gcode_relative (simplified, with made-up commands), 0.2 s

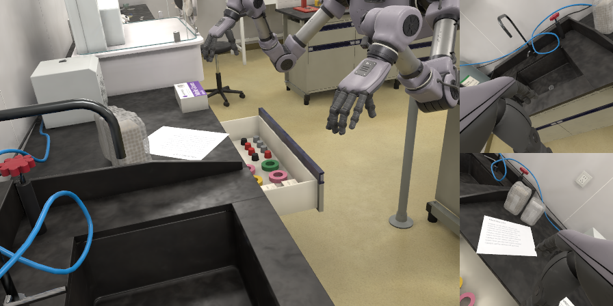R 515 -350 1050, 0 0 -100, 100 0 0, 96, tips 15 -12 123, 26 105 124, 5 106 125, -16 106 122, -40 102 103. L 595 427 1051, 0 0 -100, -100 0 0, 96, tips 15 12 123, 26 -105 124, 5 -106 125, -16 -106 122, -40 -102 103. Base. Camera 1241 1094 1437, -40 -80 -44, -87 48 -9

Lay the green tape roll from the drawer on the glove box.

M100 (base) 17.3 31.6 3.7
